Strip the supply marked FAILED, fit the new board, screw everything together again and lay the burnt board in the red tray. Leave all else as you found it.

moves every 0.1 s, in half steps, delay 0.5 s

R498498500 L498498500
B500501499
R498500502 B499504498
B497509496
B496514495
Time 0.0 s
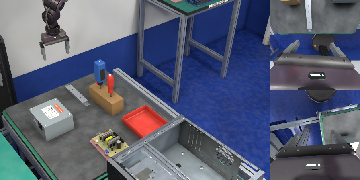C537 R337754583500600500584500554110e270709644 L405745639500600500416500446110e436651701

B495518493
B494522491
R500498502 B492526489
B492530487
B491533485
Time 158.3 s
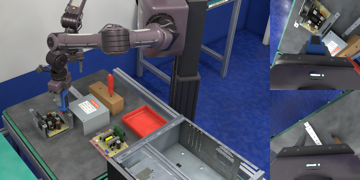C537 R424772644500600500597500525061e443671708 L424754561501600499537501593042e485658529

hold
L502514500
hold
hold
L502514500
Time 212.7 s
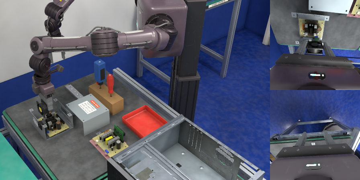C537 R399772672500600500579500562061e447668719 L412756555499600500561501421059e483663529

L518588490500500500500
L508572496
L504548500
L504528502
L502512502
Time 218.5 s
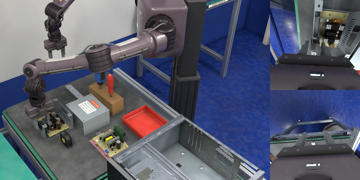C537 R399772672500600500579500562061e447669719 L401780550500600500579500562044e470683540

L502498502
hold
hold
L502488502
L502476502
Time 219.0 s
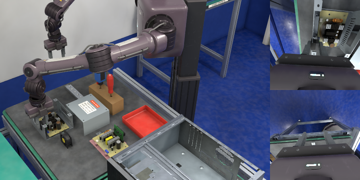C537 R399772672500600500579500562061e447669719 L401780550500600500579500561028e470683539

L502466502
L502460502
L502448502
L502440502e500462504
L504444500e500460506
L506456500e500472506
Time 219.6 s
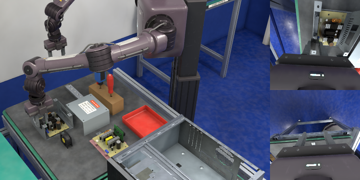C537 R399772672500600500579500562061e447669719 L401776550500600500579500561028e471681539

L506476500
hold
L502498500
hold
hold
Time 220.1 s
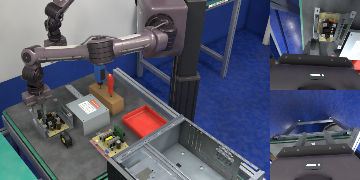C537 R399772672500600500579500562061e447669719 L401762551500600500579500561028e472672538

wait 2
R502484502 L504480500e496486510
R502472502 L504458500e500470510
R504478500 L504436502e500460514
L504426502e502454518
L502420502e502452522
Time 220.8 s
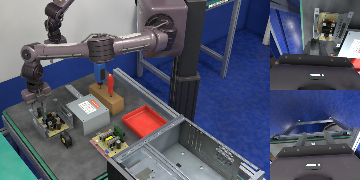C537 R399772672500600500579500562061e447669719 L401761550500600500579500561028e472672538

L502424502e502454524
L504440500e500466522
R502498500 L504458500e498480518
L504478500
hold
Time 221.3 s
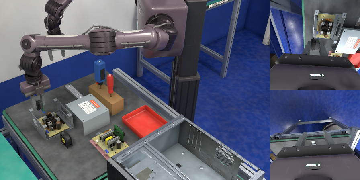C537 R399769672500600500579500562061e447667719 L401747550500600500579500561028e474660540

hold
hold
hold
hold
hold
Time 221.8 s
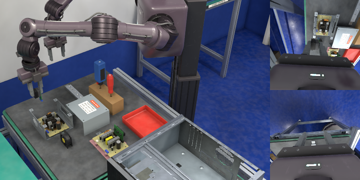C537 R399769672500600500579500562061e447667719 L401735550500600500579500561028e475654542

hold
hold
R502498502
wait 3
R502500502 B499502504
B497508515
B494516530
B491524544
L508500488 B488531556
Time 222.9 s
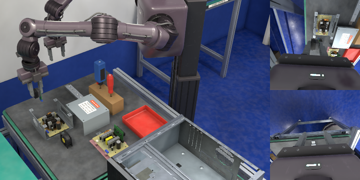C537 R399769672500600500579500562061e447667719 L401735550500600500579500561028e475654542

B486535565
R506496498 B485537569
B485537569
B486535566
B487531559
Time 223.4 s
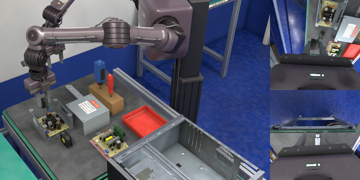C537 R401769645500600500570500571061e443666697 L419735524500600500571500571028e494654525

B489525549
B493519536
B496511521
hold
hold
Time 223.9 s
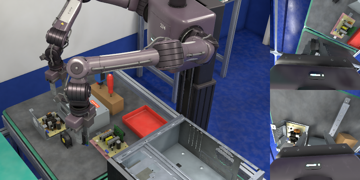C537 R417768591500600500550500587061e444666653 L465735479500600500551500586028e537654499

hold
hold
hold
hold
hold
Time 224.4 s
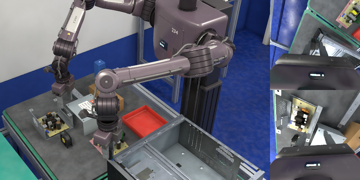C537 R423769577500600500544500590061e446667641 L479735469500600500544500590028e549654495

hold
hold
R488496494500510500500 L496488508500514500500
R472492482500522500500 L490476510500530500500
R456494471500534500500 L482472512500542500500
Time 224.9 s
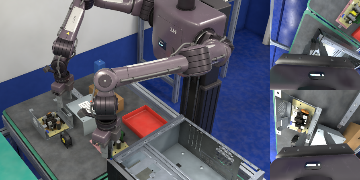C537 R423769577500600500544500590061e446667641 L479735469500600500544500590028e549654494

R447498465500542500481 L478476514500550500500
R446504467500542500500 L482484514498544500500
R454506471500538502500 L488492512498532500500
R468506480500526502500 L496496508500516500500
R484506488500514502500
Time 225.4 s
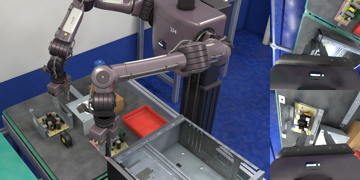C537 R417768573500600500557500582061e447668636 L476731471500600500561500579028e546652497

R494504496
hold
R502498504498500500500 L504500502
hold
hold
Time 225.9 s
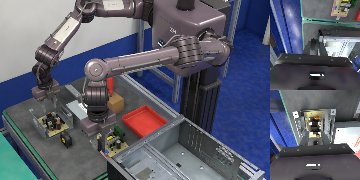C537 R406770566500600500578499562042e449675623 L473729472500600500579500562028e543650500

hold
hold
hold
hold
hold
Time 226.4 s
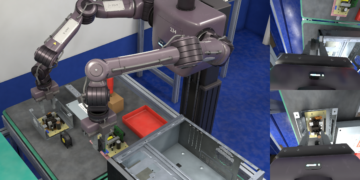C537 R406770566500600500579500562042e449675623 L473729472500600500579500562028e543650500

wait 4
R506514500
R508530500502500500500
R508542500 L504500502
R504546502
R502546504
R502540504 L504498504
R504532502
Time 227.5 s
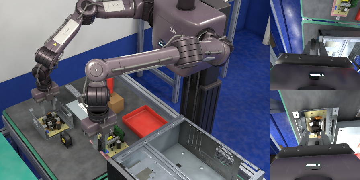C537 R407773565500600500579500562042e449677622 L473729472500600500579500562028e543650500

R504522502
R504510504
R504502504
hold
R502498502500500500475
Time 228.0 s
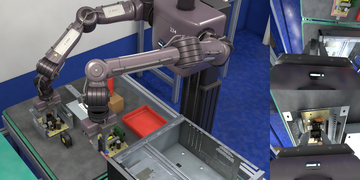C537 R407785565500600501579499562042e450685619 L473729472500600500579500562028e543650500

hold
hold
hold
hold
hold
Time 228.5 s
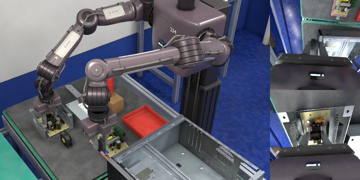C537 R406787565500600501579499562042e450686619 L473729472500600500579500562028e543650500

R504496504
R504486504
R504472502
R504458502
R504448504
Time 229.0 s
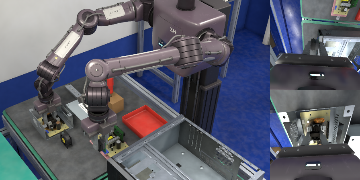C537 R406787565500600501579499562033e450686618 L473729472500600500579500562028e543650500

R502438504e500466500
R504432502e500458502
R504436502
R504448504500500500500
R504470504
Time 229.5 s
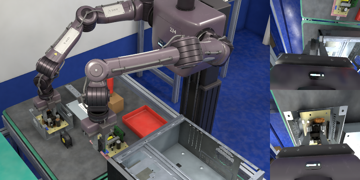C537 R407779565500600501579500562033e449681621 L473729472500600500579500562028e543650500

hold
hold
hold
hold
hold
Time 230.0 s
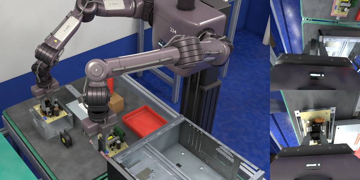C537 R407765565500600500579500562033e449672624 L473729472500600500579500562028e543650500

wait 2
R502486520
R501474540
R499466564
R499464584
R499474594
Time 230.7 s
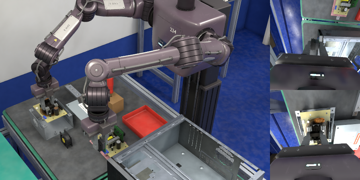C537 R407765565500600500579500562033e449672624 L473729472500600500579500562028e543650500

R497488598
R496496600502500498500
R497498596e505494564
R499510586e505500554
R499524574e503512542
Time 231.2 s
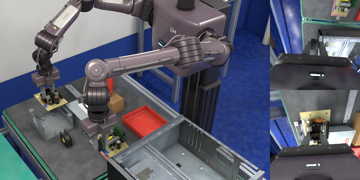C537 R405758583500600500579500562033e446666643 L473729473500600500579500562028e543650500

R499548564502500500500
R499570552e496546520
R501584538e494554512
R502586524e494554502
R502572512e492548490
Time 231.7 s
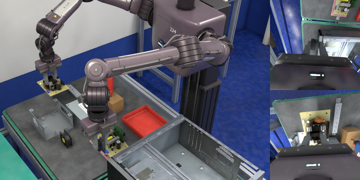C537 R403761608501600501579499562033e447666662 L473729473500600500579500562028e543650500

R502556506e492536484
R504536500e494520480
R506524500
R502506498
hold
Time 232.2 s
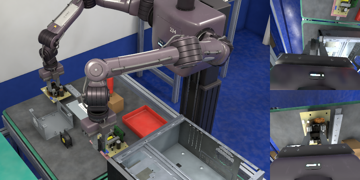C537 R403783617501600502579498562033e446679666 L473729473501600500579500562028e543651500

hold
hold
hold
R504500500500500500510
R504500500500500500508
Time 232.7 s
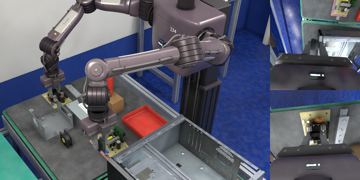C537 R403790617501600501579499562033e446682664 L473729473500600500579500562028e543650500

hold
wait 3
R502486500
R502470500
R506450498
R512432492
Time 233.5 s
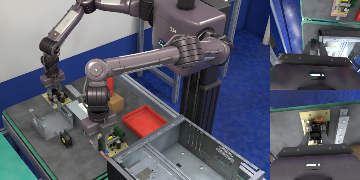C537 R403790617501600501579499562041e446682664 L473729473500600500579500562028e543650500

R524424474
R545430453
R559446435e496476476
R567460423e493482460
R571472419e491490452
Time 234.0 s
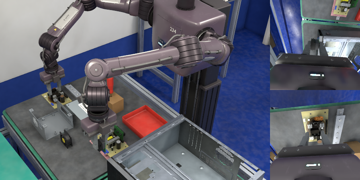C537 R404780616501600501579499562041e447678667 L473729473500600500579500562028e543650500

R573482419e491494448
R575488419e493490442
R575492417498500500500e495484430
R573494417e499482424
R573498417
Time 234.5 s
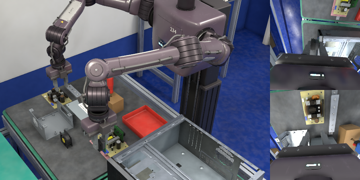C537 R419767599500600501579499562041e446672662 L473729472500600500579500562028e543650500

R575502419
R573502419
R573504419e513508412
R573508419e523492406
R573508417e531492404
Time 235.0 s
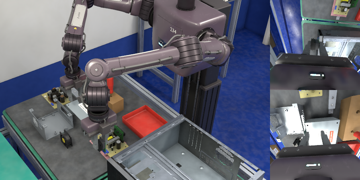C537 R439765576500600501579499562041e446669645 L473729472500600500579500562028e543651500

R573510419
R569512423
R563514429498500502500
R553514443
R537512463
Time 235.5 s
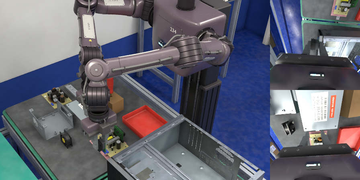C537 R459767553500600501579499562041e451669621 L473729472500600500579500562028e543650500

R520508482
R508502494
hold
R500498504
hold
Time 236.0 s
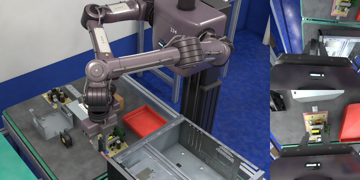C537 R475771536499600501579500562041e460674603 L473729472500600500579500562028e543650500

hold
hold
hold
hold
hold
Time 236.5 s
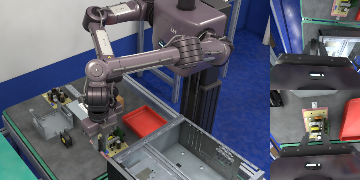C537 R476771535500600500579500562041e461674602 L473729472500600500579500562028e543650500

R500498504
R498498504
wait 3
R502518504
R500538504
R500548504
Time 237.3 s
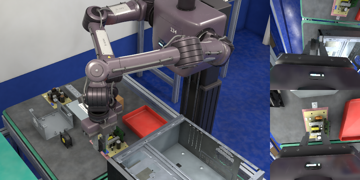C537 R476771535500600500579500562041e461674602 L473729472500600500579500562028e543650500

R500548504e504522490
R502540504
R502528502
R500514502
hold
R500498504
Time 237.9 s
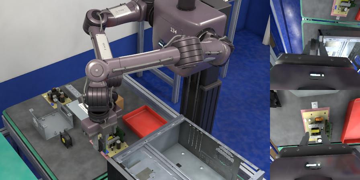C537 R475780535500600500579500562041e462680601 L473729472500600500579500562028e543650500

R502498504500500500476
hold
hold
hold
hold
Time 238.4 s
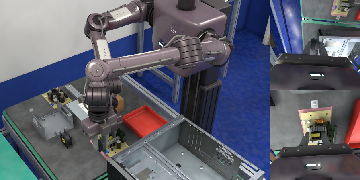C537 R475785535500600500579500562041e462682600 L473729472500600500579500562028e543650500

hold
hold
hold
hold
hold
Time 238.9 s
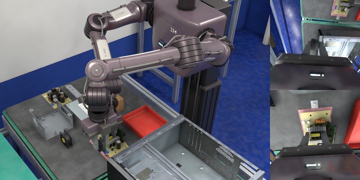C537 R476785535500600501579500562033e462682600 L473729472500600500579500562028e543650500

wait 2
R500496502
R500488502
R500474504
R500456504
R496442506 L502498508
R480430514 L492504522
R458424523 L479512540
R435432533 L467528560
R421448539 L457542569
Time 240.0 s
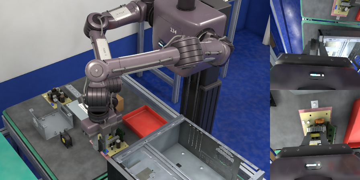C537 R475782535499600500579500562033e461679601 L473729472500600500579500562028e543650500

R413464543e481474542 L455554573
R409474545e483480540 L457558571500500502500
R409482545e483492540 L459560571
R409488547e488496532 L459560569
R407494547e490500526 L461558567
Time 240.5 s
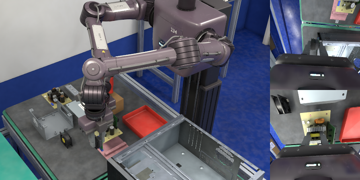C537 R464764540500600500579500562033e456669611 L467734481500600500579500562028e538654503

R407498547e492504518 L465556561
R407504547e494510510 L475548546
R409508543e496514504 L486536528
R415512541e498518496 L496516512
R425514537e500522488 L504504504
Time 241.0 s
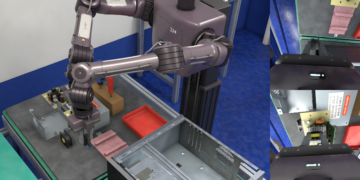C537 R439760551500600500578500562033e451666622 L454751500500600500579500562028e527664509

R446516527e502522482 L506498500
R468516518e504518478
R488510508
R500500502
hold
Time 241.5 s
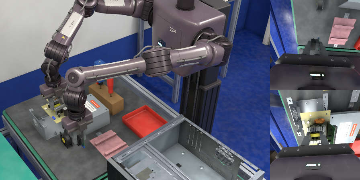C537 R413763563500600500579500562033e449669625 L448761509500600500579500562028e522669514

hold
hold
hold
hold
hold
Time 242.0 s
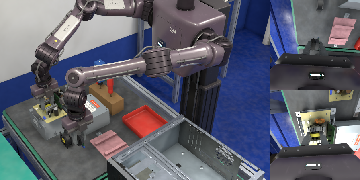C537 R406766566500600500578500562033e450671623 L448761509500600500579500562028e522669514

hold
hold
hold
R508496500 L506498498
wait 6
R504506502
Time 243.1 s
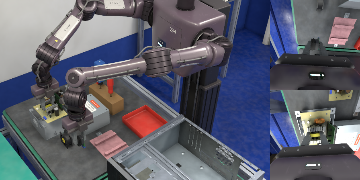C537 R407766566500600500579500562033e450671623 L449761508500600500579500562028e522669514

R504518502502500498500
R504530502
R504538502
R504546502e502546482
R504552502e504554480
R504544502e508542478
R504530502
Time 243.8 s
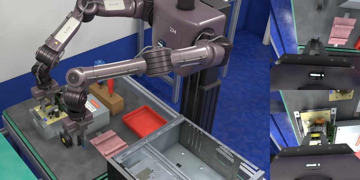C537 R406771566501600501579499562033e450674621 L449760508500600500579500562028e522669514

R504516500
R506512502
R506510502
R504510502
R504504502
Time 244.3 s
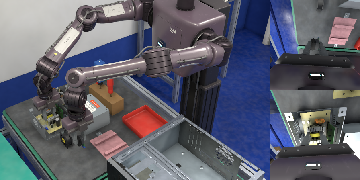C537 R406783566501600501579499562033e450683619 L448761508500600500579500562028e522669514

hold
hold
hold
hold
R506500502500500500510 L504488500
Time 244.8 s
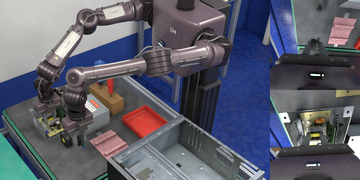C537 R406787565500600501579499562033e451685618 L449760508500600500579500562028e522669514

R506500502500500500508 L506482500
L506486502
hold
L502498500
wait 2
R504494504
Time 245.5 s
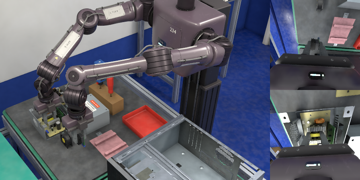C537 R407787565500600501578499562043e451685618 L449758508500600500579500562028e522668513

R504480504
R502462502
R504442502
R504428502
R504432502
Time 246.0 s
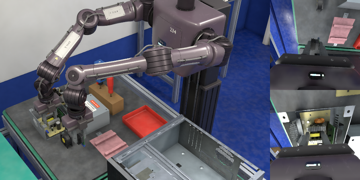C537 R407787566501600501578499562041e450685618 L449758508500600500579500562028e522668514

R504448502
R504472502
hold
hold
hold
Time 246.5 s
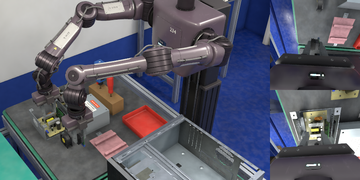C537 R406772566500600501579499562041e449676622 L449758508500600500579500562028e522668514

hold
hold
hold
B501498497
B503492486
B505483470
